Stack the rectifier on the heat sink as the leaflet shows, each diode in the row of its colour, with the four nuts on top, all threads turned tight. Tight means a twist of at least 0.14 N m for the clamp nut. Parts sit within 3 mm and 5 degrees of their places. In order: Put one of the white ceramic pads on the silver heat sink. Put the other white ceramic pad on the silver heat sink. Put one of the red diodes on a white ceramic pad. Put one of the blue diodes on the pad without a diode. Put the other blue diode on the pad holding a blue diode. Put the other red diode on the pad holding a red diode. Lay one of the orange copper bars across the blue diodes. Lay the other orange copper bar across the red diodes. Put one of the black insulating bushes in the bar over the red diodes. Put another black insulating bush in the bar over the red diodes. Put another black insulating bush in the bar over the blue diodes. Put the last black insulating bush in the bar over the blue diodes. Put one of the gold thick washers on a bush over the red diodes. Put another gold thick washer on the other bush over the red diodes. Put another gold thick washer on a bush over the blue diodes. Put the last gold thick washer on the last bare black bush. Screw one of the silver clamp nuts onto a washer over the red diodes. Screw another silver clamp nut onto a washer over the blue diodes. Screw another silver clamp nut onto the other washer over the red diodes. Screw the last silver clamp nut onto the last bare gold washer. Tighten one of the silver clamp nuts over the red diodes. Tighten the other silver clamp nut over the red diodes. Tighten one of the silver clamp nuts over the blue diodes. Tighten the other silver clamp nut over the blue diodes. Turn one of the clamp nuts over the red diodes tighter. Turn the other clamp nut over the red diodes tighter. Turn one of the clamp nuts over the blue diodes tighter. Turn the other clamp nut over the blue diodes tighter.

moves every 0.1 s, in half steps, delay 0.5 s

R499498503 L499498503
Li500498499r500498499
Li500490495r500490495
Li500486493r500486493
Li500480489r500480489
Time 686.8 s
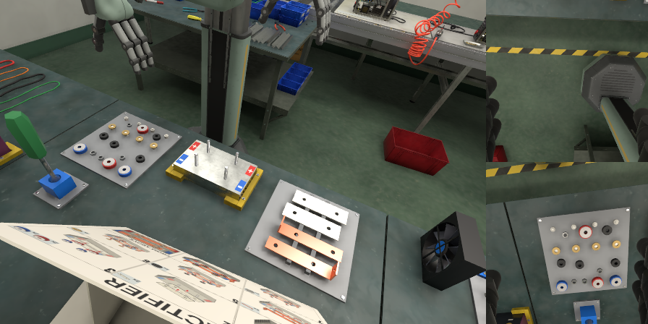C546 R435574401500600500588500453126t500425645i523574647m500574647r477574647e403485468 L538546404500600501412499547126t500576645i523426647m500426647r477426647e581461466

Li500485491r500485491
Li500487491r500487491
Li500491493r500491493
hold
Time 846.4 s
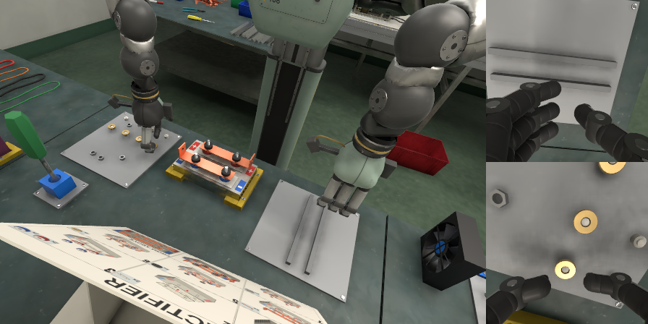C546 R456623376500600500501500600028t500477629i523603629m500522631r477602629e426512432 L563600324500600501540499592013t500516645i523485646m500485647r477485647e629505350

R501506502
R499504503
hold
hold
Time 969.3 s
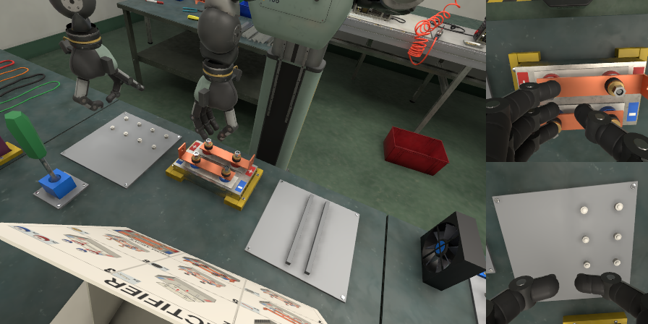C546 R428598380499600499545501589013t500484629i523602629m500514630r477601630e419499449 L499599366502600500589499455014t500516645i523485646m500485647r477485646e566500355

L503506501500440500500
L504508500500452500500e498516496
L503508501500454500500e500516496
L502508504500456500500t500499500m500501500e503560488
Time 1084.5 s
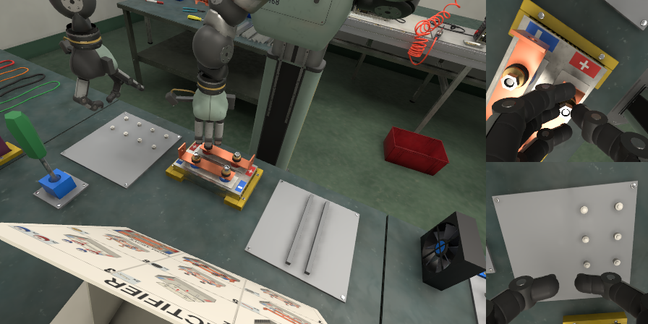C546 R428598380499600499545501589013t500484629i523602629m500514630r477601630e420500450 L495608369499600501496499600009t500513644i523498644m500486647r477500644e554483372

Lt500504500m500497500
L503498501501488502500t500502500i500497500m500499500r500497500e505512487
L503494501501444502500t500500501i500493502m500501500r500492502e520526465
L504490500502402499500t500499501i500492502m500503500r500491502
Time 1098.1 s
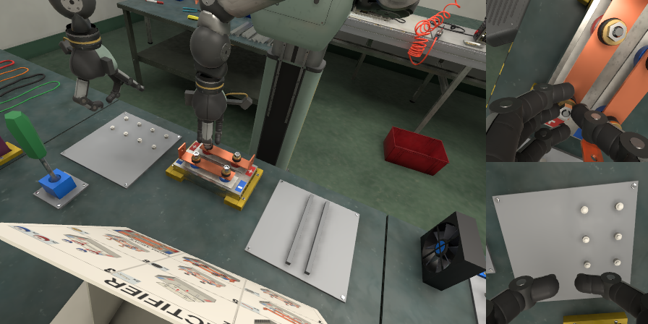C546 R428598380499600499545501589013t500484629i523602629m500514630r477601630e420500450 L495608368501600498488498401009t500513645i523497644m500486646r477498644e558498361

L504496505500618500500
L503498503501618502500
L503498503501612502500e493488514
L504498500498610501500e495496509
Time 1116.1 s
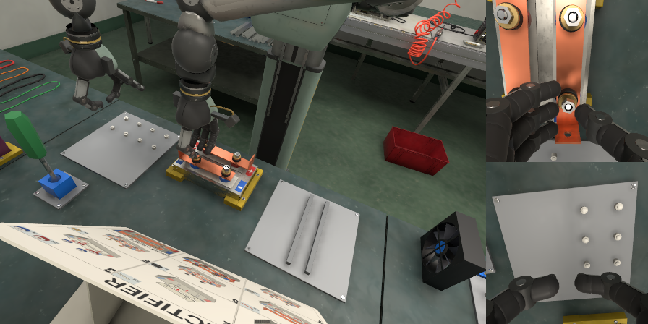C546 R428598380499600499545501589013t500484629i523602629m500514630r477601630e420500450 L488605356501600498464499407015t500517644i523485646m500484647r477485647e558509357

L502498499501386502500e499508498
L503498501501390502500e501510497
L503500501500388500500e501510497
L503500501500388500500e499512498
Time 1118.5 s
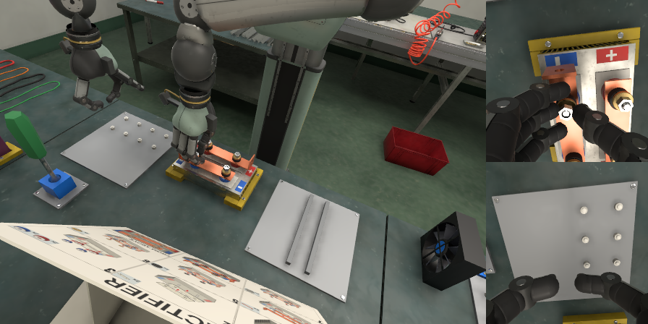C546 R428598380499600499545501589013t500484629i523602629m500514630r477601630e419500450 L488608356500600502568498573011t500514645i523494646m500485647r477495645e559513356

L500498504501616502500
L500498504500618500500i500501500
L500496504500618500500e484468524
L501496506500618500500
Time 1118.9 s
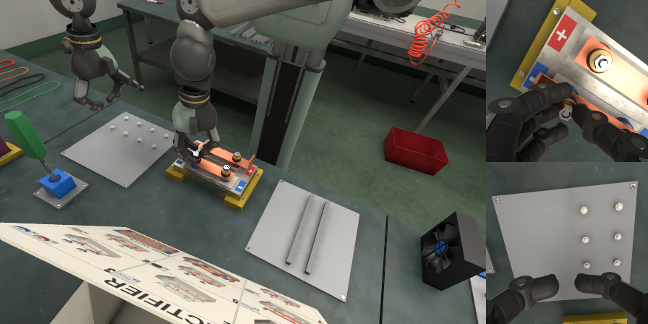C546 R428598380499600499545501589013t500484629i523602629m500514630r477601630e420500450 L488608356502600501600498494010t500513645i523496645m500486647r477496645e557506359

L501498506501618502500
L501498506501614502500e493484514
L503496507500614500500m500506498e497492508
L503498507500610500500e498496505
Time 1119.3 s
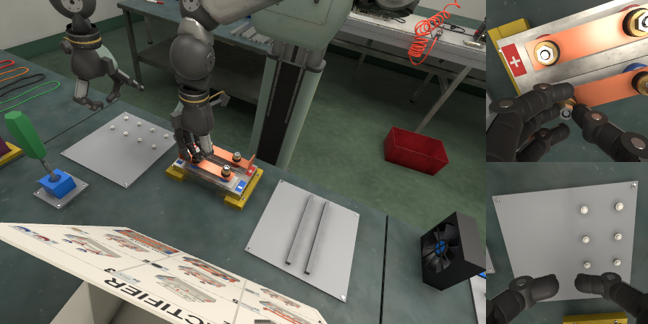C546 R428598380499600499545501589013t500484629i523602629m500514630r477601630e420500450 L488608356502600499559498419009t500513645i523497644m500487646r477497644e554499363

L502498506500612500500e499496503
L502496506500614500500e500498500
L504498505500612500500e499498503
L504498505500610500500m500507498e499498503
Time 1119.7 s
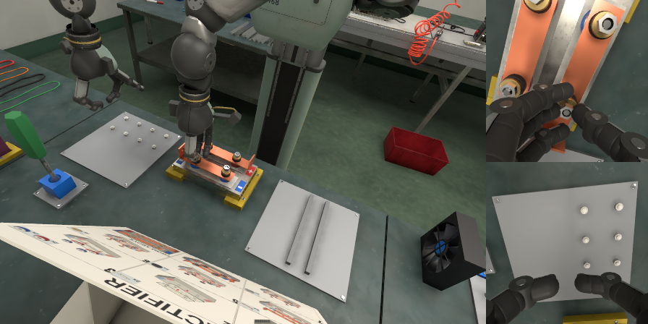C546 R428598380499600499545501589013t500484629i523602629m500514630r477601630e419500450 L488608355501600498475499403009t500513645i523497644m500487646r477497644e552493367

L504498505498610501500e500500500
L503498503501610502500e499498503
L505498502500610500500r500501500e498502501
L503498501498612501500i500501500m500508497e499506498
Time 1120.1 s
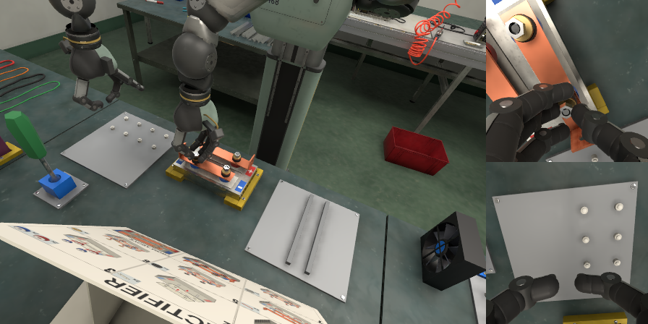C546 R428598380499600499545501589013t500484629i523602629m500514630r477601630e419500450 L488608356500600498416499446009t500513645i523497644m500486647r477497644e552491368

L503498501500610500500e497504499
L502498499500612500500e496506500
L502498499501610502500e494502502
L502498499501612502500t500494498m500506498
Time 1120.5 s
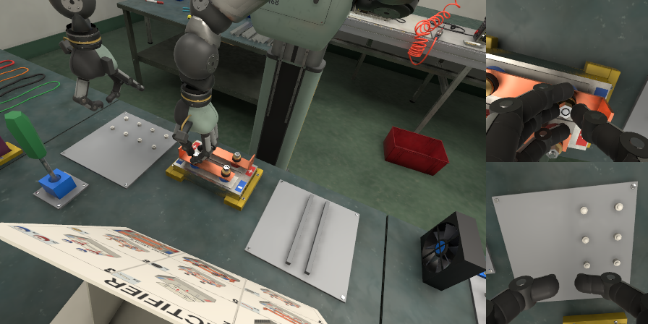C546 R428598380499600499545501589013t500484629i523602629m500514630r477601630e419500450 L488608356499600500407499538009t500513645i523497644m500486647r477497644e552490369

L500498500498616501500t500499500m500501500
L500498500498604501500t500501500i500499500m500499501r500499500
L501498502500556500500m500499500
Lt500500499i500498500m500499500r500498500
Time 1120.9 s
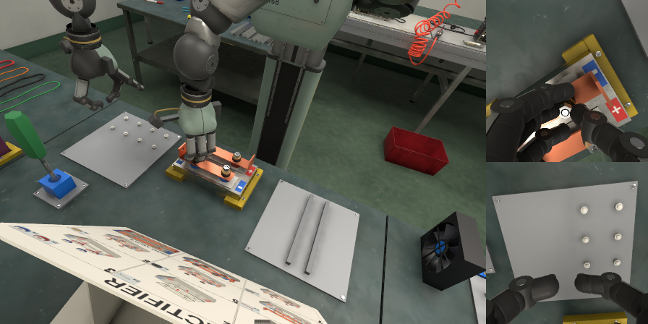C546 R428598380499600499545501589013t500484629i523602629m500514630r477601630e420500450 L488608356499600501456499590009t500512645i523498644m500486647r477498644e552490369

L502498499501502502500t500501499i500498500m500499499r500498500
Lt500503499i500496500m500497499r500496500
Lm500497500
L503498503500484500500m500499500e505514487
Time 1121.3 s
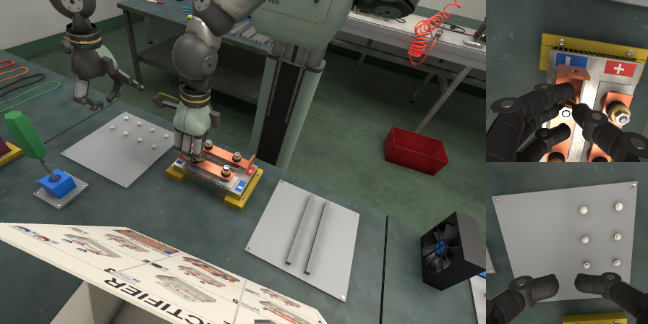C546 R428598380499600499545501589013t500484629i523602629m500514630r477601630e420500450 L488608356500600501542499591012t500514645i523497644m500485647r477498644e549486374

L503492503500440500500i500497500m500501500r500497500e519524468
L504488500500400500500t500500501i500494501m500503500r500493501e530538452
L506488498500386500500i500493502r500493502e527540456
L506490499502384499500r500494502e517534469
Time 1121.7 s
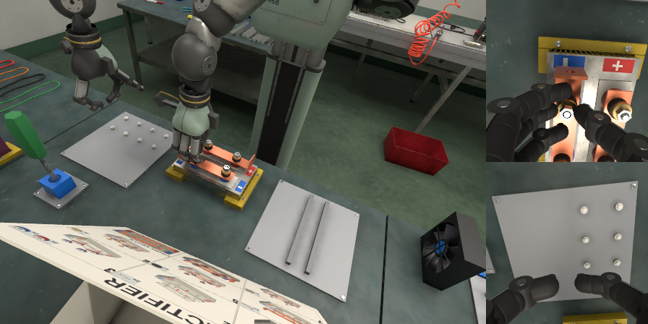C546 R428598380499600499545501589013t500484629i523602629m500514630r477601630e420500450 L488608356499600502544499590016t500516645i523495644m500483646r477495644e549486374

L503492503502382499500
L502498506500384500500i500498501
L503500503500382500500
L504498500500384500500
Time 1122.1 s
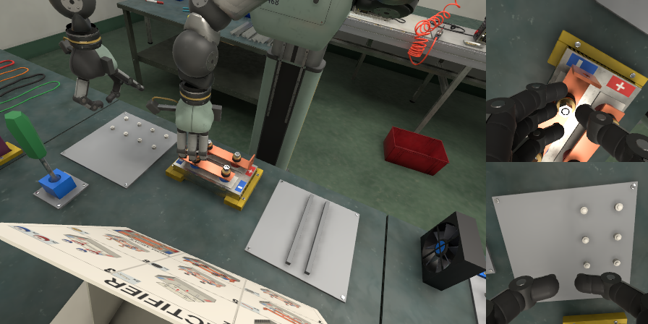C546 R428598380499600499545501589013t500484629i523602629m500514630r477601630e420500450 L488606356499600501493499600016t500517645i523490645m500484647r477490645e553490368

L504498500500384500500
L503500503500384500500e497530493
L502500504502384499500e495522498
L502498504500386500500
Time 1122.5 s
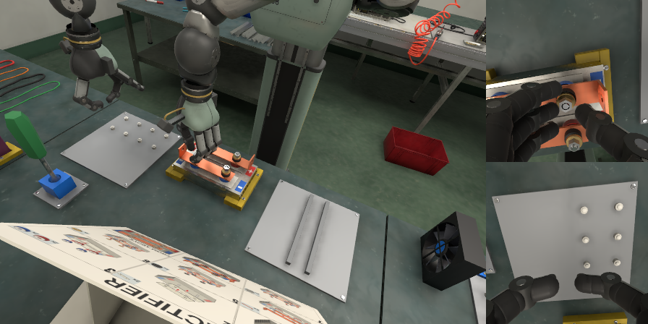C546 R428598380499600499545501589013t500484629i523602629m500514630r477601630e419500450 L488605356498600500424499565015t500517645i523486646m500485647r477486646e557497361

L502498504500386500500
L503498501500382500500e495522498
L504498498500384500500e491506504
L501498502500382500500e490500507
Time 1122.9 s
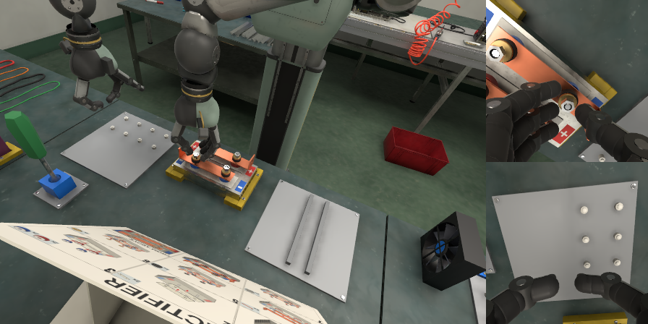C546 R428598380499600499545501589013t500484629i523602629m500514630r477601630e419500450 L488605356499600498404499471015t500517645i523485647m500485647r477486646e559504358

L501498502500384500500e492500506
L501498502500382500500e493498505
L503498501500382500500e495496504
L503500501501382502500e496504502
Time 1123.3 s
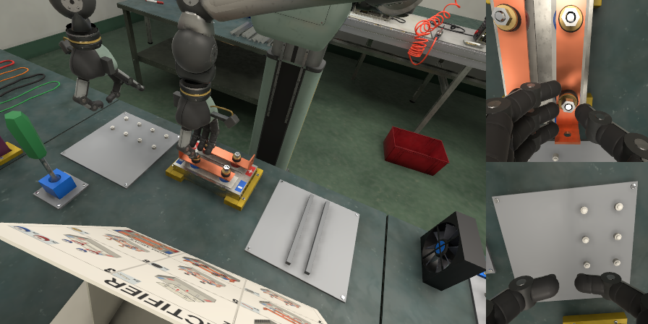C546 R428598380499600499545501589013t500484629i523602629m500514630r477601630e420500450 L488605356501600498461499408015t500517645i523485647m500485647r477486646e558509357

L503500501501386502500e497508499
L504498500500388500500e497510499
L504498500500386500500e499510498
L503500501500390500500e501512497
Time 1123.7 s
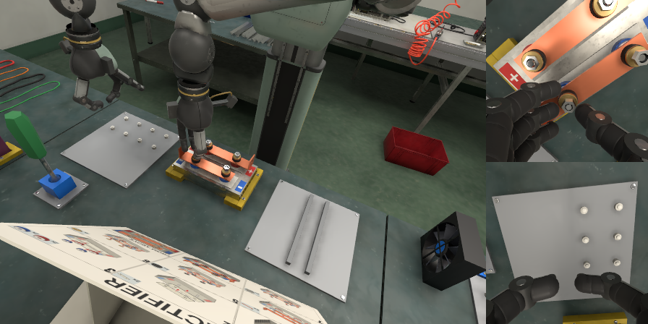C546 R428598380499600499545501589013t500484629i523602629m500514630r477601630e420500450 L488605356502600499548498412015t500517645i523485647m500485647r477486646e557508358

L502498499501388502500e501506497
L504498498501390502500e503508497
L504506500500384500500
L505516502500386500500t500498500i500502500m500501500r500501500
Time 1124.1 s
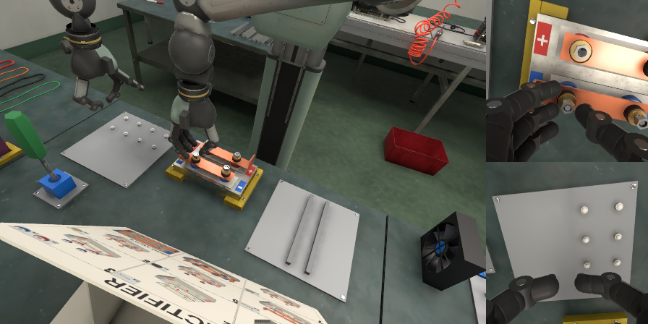C546 R428598380499600499545501589013t500484629i523602629m500514630r477601630e420500450 L488605356502600500596498471015t500517645i523485647m500485647r477486646e557509358

L504516500500422500500t500495500i500505500m500504500r500504500e500526496
L504506500500470500500t500494500i500506500m500501500e496502502
Lt500499500i500506500r500505500
Li500506500m500499500r500505500
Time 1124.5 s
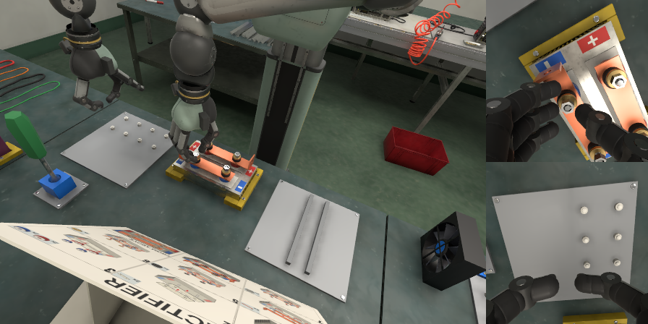C546 R428598380499600499545501589013t500484629i523602629m500514630r477601630e420500450 L488605356500600501586499552015t500517645i523485647m500485647r477486646e558510357

Li500505499r500505500
Lr500505500
Lt500495498m500503499r500500499
L503498501500506500500t500491497i500502499m500505499r500501499
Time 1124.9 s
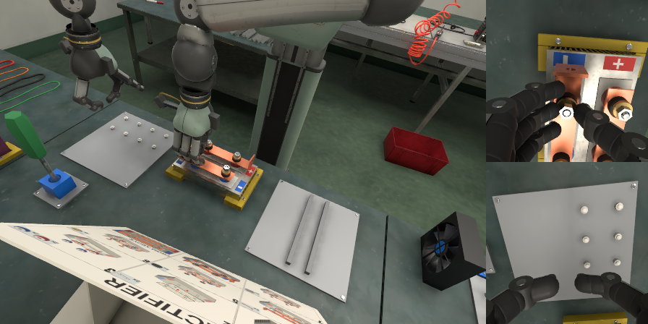C546 R428598380499600499545501589013t500484629i523602629m500514630r477601630e420500450 L488608356500600501544499590012t500515646i523490647m500485647r477489646e559515356

L503498501500514500500t500487495i500504498m500507498r500502498
L501498502500548500500
L500498500501590502500r500503499e488474512
L500498500501612502500m500508497
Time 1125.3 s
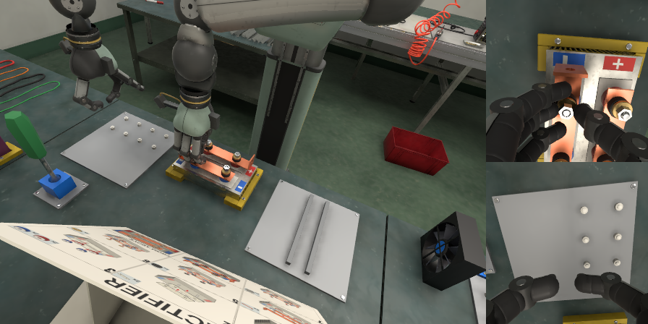C546 R428598380499600499545501589013t500484629i523602629m500514630r477601630e420500450 L488608356500600501544499590013t500515646i523495646m500484647r477494647e559515356

L498498501498616501500i500501500
L498498501498616501500e484468518
L499498503500620500500
L497498503500620500500
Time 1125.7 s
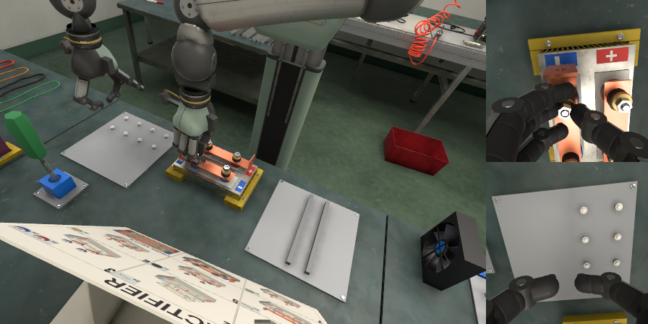C546 R428598380499600499545501589013t500484629i523602629m500514630r477601630e420500450 L488608356500600502558498581010t500512645i523498645m500485647r477496645e559514356

L498496505501620502500e485470520
L499496507501620502500
L499498507500620500500e484468524
L499498507500620500500m500507498
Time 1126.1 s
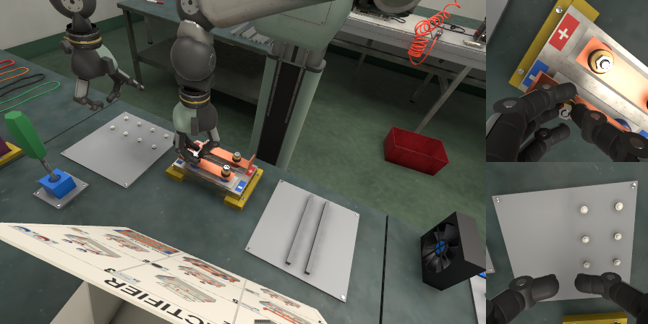C546 R428598380499600499545501589013t500484629i523602629m500514630r477601630e420500450 L489608356502600501600498498009t500512645i523499644m500485647r477497644e557506359

L499496509500620500500
L501496508500618500500
L501498508500616500500e497490508
L503498507500614500500e501498502
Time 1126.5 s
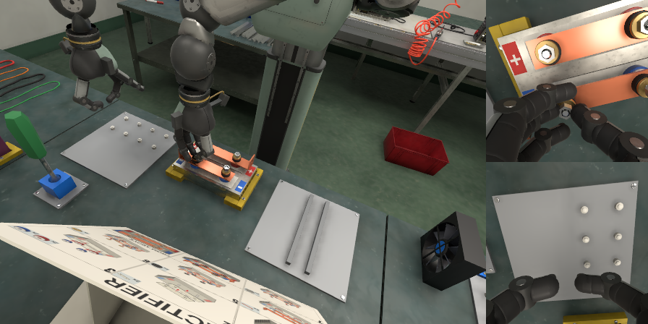C546 R428598380499600499545501589013t500484629i523602629m500514630r477601630e420500450 L489608355502600500561499421009t500513645i523499644m500486646r477497644e554499363

L505498507500614500500e501498502
L505498507500614500500e500500500
L504498505500614500500e499496503
L504498505500614500500e499498503
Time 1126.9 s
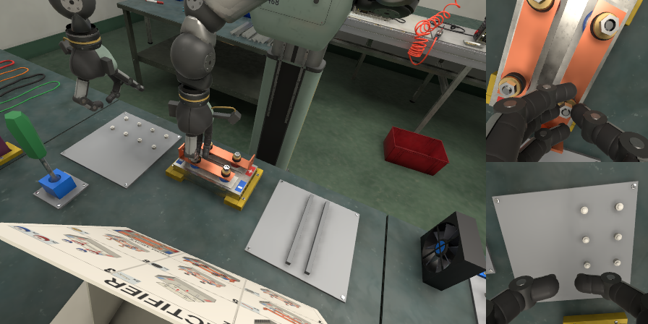C546 R428598380499600499545501589013t500484629i523602629m500514630r477601630e419500450 L488608355501600498478498403009t500513645i523499644m500486647r477497644e552492368

L506498504500612500500i500501500e500500500
L507500501500610500500e496500502
L506500499500612500500m500507498e496500502
L504498498498614501500e499506498
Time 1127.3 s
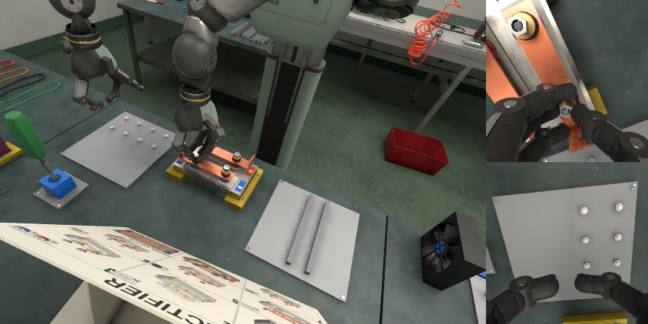C546 R428598380499600499545501589013t500484629i523602629m500514630r477601630e419500450 L488608356499600498412499453009t500512645i523499644m500486647r477497644e552491368

L503500497498614501500e498504501
L503500497500612500500e497506499
L501500497500614500500e494504502
L501500497498614501500t500494498m500506498
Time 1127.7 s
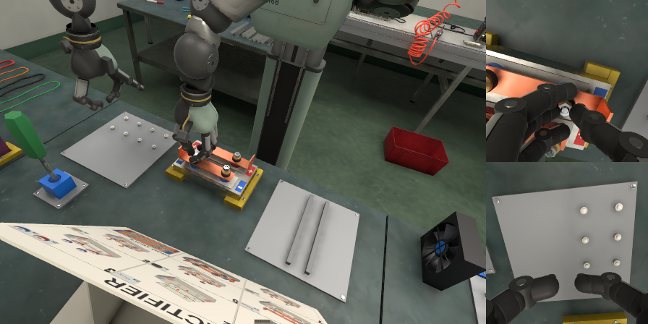C546 R428598380499600499545501589013t500484629i523602629m500514630r477601630e420500450 L488608356499600500406499534007t500511645i523500644m500486647r477497644e552490369

L501500497498614501500t500498499m500502499
L502500499500606500500t500501500m500499500
L500500500501564502500i500499500r500499500
Lt500500499i500498500m500499500r500498500
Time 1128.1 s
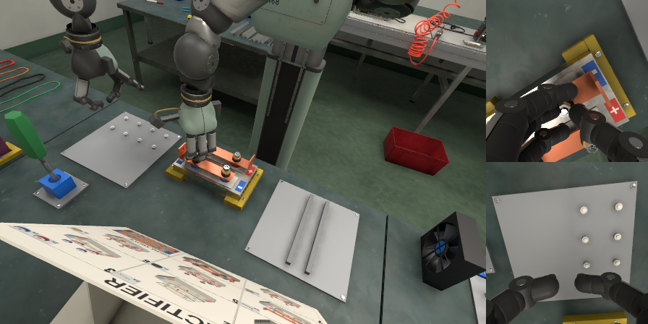C546 R428598380499600499545501589013t500484629i523602629m500514630r477601630e420500450 L488608356499600501464499593007t500511644i523500644m500486647r477497644e552490369

Lt500500499
L504498500500500500500t500502499i500496500m500497499r500496500
Lt500503499i500496500m500497499r500496500
L503494501500464500500m500498500e512518477
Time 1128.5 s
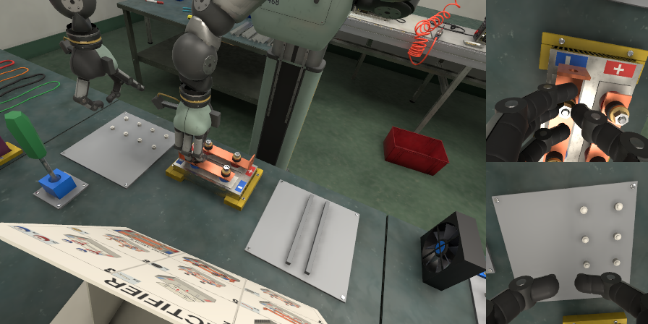C546 R428598380499600499545501589013t500484629i523602629m500514630r477601630e420500449 L488608356500600501540499592011t500513645i523500644m500484647r477497644e549487374

L503490501500416500500t500502500m500500501e529532455
L504488500500388500500t500500501i500493501m500502500r500495501e530540452
L506486499500382500500i500491502m500503500r500494502
L505490502500382500500i500492502r500494502
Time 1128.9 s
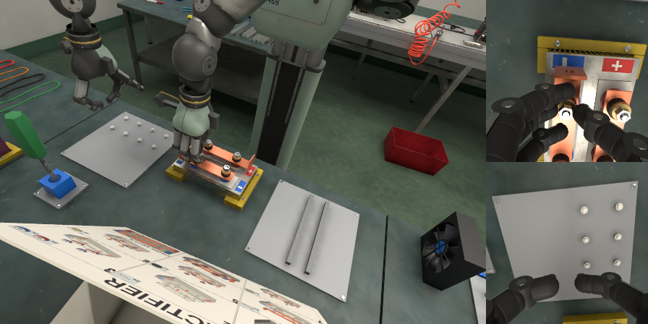C546 R428598380499600499545501589013t500484629i523602629m500514630r477601630e420500450 L488608356500600502544498590013t500515645i523498644m500484647r477495644e549486374

L503496503502384499500i500495501m500502500
L502500504502384499500
L503500503500384500500i500498500
L503498503500384500500r500499500
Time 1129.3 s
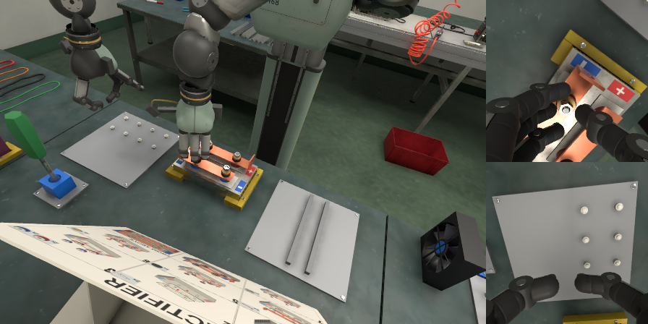C546 R428598380499600499545501589013t500484629i523602629m500514630r477601630e420500450 L488606356499600501493499600017t500517644i523494645m500482647r477492645e554491367

L503498501500384500500
L503500501500382500500e496524495
L503500501500386500500
L503498503500386500500
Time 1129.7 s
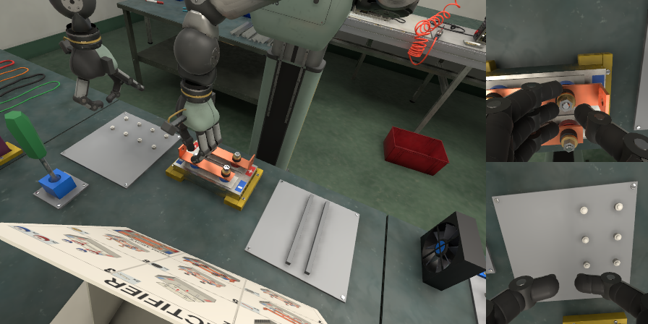C546 R428598380499600499545501589013t500484629i523602629m500514630r477601630e420500450 L488605356498600500412499547014t500516645i523486646m500485647r477486646e557498361

L503498503500384500500
L503498501500382500500e490514502
L501500502500384500500e488500507
L501498502500384500500e491492508
